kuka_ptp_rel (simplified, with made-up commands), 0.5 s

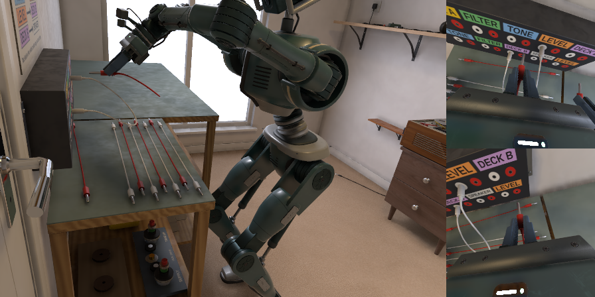R joints 121 53 -114 118 -117 65 -106, 541 -217 208, 71 -1 -71, -2 -100 0, 12. L joints 114 8 -100 88 -111 78 -95, 566 -38 248, 71 0 -71, 1 -100 0, 12. Torso joints 316. Base. Camera 647 913 448, -40 -82 -41, -91 39 11

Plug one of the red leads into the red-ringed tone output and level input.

R: PTP_REL {A1 -8.39, A2 -5.05, A3 -1.39, A4 -10.81, A5 -5.33, A6 -7.73, A7 -0.82}
R: GRIP(0.0)
L: PTP_REL {A1 -3.30, A2 -1.69, A3 -1.77, A4 -5.79, A5 -1.86, A6 -3.94, A7 -3.00}
L: GRIP(0.0)
